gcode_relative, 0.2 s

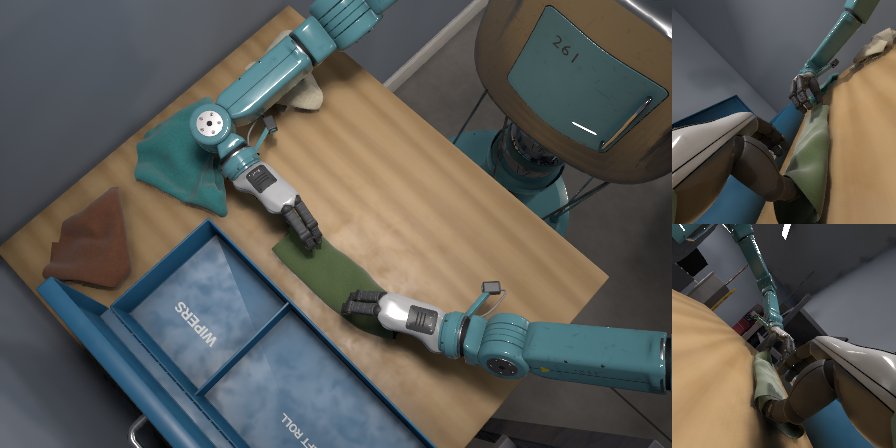R 545 -168 885, 8 67 -74, 8 74 67, 42, tips 15 18 125, 21 75 125, 4 76 125. L 565 -6 884, 24 -44 -86, -41 76 -50, 48, tips 15 -15 125, 21 -78 125, 4 -78 126. Base. Camera 700 41 1773, -22 -20 -96, -69 72 1

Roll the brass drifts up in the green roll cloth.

T1 G91 G1 X-0.1 Y4.6 Z-0.1 A0.0 B0.0 C0.0 S42.3
T2 G91 G1 X0.0 Y0.0 Z0.0 A0.0 B0.0 C0.0 S47.6
